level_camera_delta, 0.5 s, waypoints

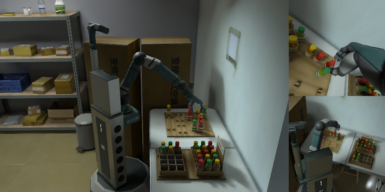R 372 895 1692, 0 100 0, 98 0 -17, 38, tips 15 20 125, 21 73 125, 4 73 126. Base. Camera 1063, -1 41 91, 100 2 0

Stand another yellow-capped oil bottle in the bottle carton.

R554528587500482500501t500500500i500501500m500501500 B500500500
